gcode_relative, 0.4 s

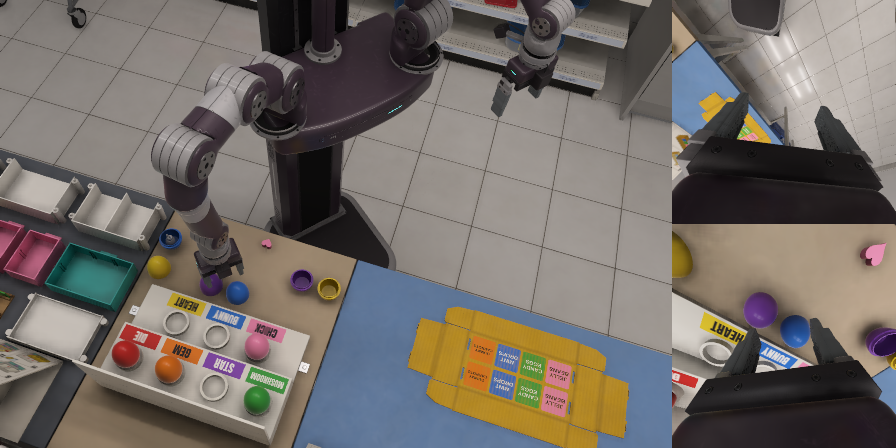R 208 -437 73, -2 1 -100, 10 99 1, 70. L 324 256 424, 0 0 -100, 0 100 0, 94. Base. Camera 850 -556 1405, -41 28 -87, 52 85 3

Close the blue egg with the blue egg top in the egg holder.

T1 G91 G1 X26.5 Y9.6 Z0.2 A-0.1 B-0.2 C0.8 S69.8
T2 G91 G1 X0.7 Y0.3 Z-0.2
